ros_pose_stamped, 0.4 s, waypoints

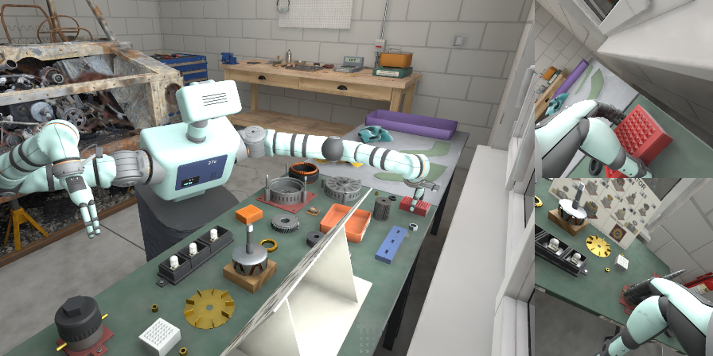R 388 -390 168, -12 0 -99, 99 0 -12, 81, tips 13 -10 103, 18 89 104, 3 90 105. L 673 584 21, 0 0 -100, 28 -96 0, 76, tips 13 5 105, 20 -83 105, 5 -84 105. Base. Camera 1171 -447 606, -72 54 -43, 59 80 1
right_pose: {position: {x: 0.3883, y: -0.3897, z: 0.1684}, orientation: {x: -0.705, y: -0.706, z: 0.044, w: 0.044}}
right_gripper: {position: 0.0806}
right_thumb: {thumb_x: 0.0126, thumb_y: -0.0104, thumb_z: 0.1033}
right_index: {index_x: 0.0178, index_y: 0.0890, index_z: 0.1043}
right_middle: {middle_x: 0.0034, middle_y: 0.0896, middle_z: 0.1053}
left_pose: {position: {x: 0.6725, y: 0.5838, z: 0.0213}, orientation: {x: -0.990, y: -0.140, z: 0.000, w: 0.001}}
left_gripper: {position: 0.0757}
left_thumb: {thumb_x: 0.0127, thumb_y: 0.0046, thumb_z: 0.1049}
left_index: {index_x: 0.0198, index_y: -0.0834, index_z: 0.1052}
left_middle: {middle_x: 0.0053, middle_y: -0.0840, middle_z: 0.1054}
base: {forward: 0.0000, left: 0.0000, turn_left: 0.000}

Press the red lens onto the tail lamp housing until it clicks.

right_pose: {position: {x: 0.3883, y: -0.3901, z: 0.1691}, orientation: {x: -0.705, y: -0.706, z: 0.043, w: 0.044}}
right_thumb: {thumb_x: 0.0126, thumb_y: -0.0103, thumb_z: 0.1033}
left_pose: {position: {x: 0.6725, y: 0.5838, z: 0.0233}, orientation: {x: -0.989, y: -0.145, z: 0.000, w: 0.003}}
left_gripper: {position: 0.0755}
left_thumb: {thumb_x: 0.0129, thumb_y: 0.0049, thumb_z: 0.1049}
left_index: {index_x: 0.0198, index_y: -0.0840, index_z: 0.1056}
left_middle: {middle_x: 0.0053, middle_y: -0.0832, middle_z: 0.1050}
base: {forward: 0.0000, left: 0.0000, turn_left: 0.001}
